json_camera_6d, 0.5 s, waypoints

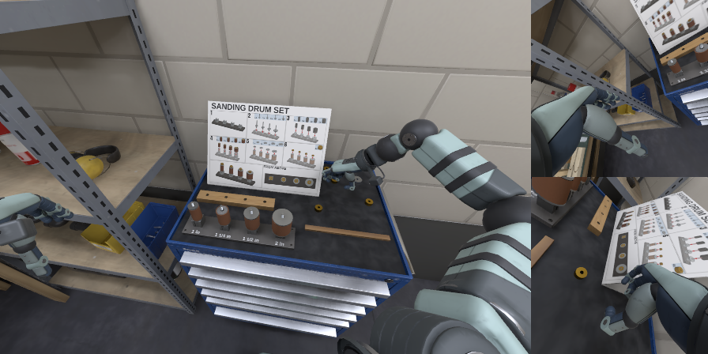R 234 29 663, 0 75 66, -84 -37 41, 30, tips 13 10 91, 13 69 92, 5 37 62, -8 34 56. L -318 95 303, 0 72 69, 39 64 -67, 81, tips 13 10 103, 18 -89 104, 3 -89 105, -11 -90 102. Base. Camera 549, 0 -73 -68
{"right": {"position": [0.234, 0.029, 0.663], "rotation": [-0.550, 0.550, -0.629, -0.835, -0.366, 0.411], "gripper": 0.030, "thumb": [0.013, 0.010, 0.091], "index": [0.013, 0.069, 0.092], "middle": [0.005, 0.037, 0.062], "ring": [-0.008, 0.034, 0.056]}, "left": {"position": [-0.318, 0.095, 0.303], "rotation": [0.920, -0.273, 0.282, 0.392, 0.636, -0.665], "gripper": 0.081, "thumb": [0.013, 0.010, 0.103], "index": [0.018, -0.089, 0.104], "middle": [0.003, -0.089, 0.105], "ring": [-0.011, -0.090, 0.102]}, "base": [0.000, 0.000, 0.000]}

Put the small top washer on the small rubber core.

{"right": {"position": [0.352, 0.004, 0.756], "rotation": [-0.730, 0.460, -0.506, -0.683, -0.492, 0.539], "gripper": 0.031, "thumb": [0.012, 0.010, 0.091], "index": [0.012, 0.069, 0.092], "middle": [0.005, 0.037, 0.062], "ring": [-0.008, 0.034, 0.056]}, "left": {"position": [-0.318, 0.095, 0.303], "rotation": [0.920, -0.273, 0.282, 0.392, 0.636, -0.665], "gripper": 0.081, "thumb": [0.013, 0.010, 0.103], "index": [0.018, -0.089, 0.104], "middle": [0.003, -0.089, 0.105], "ring": [-0.011, -0.090, 0.102]}, "base": [0.000, 0.000, 0.000]}
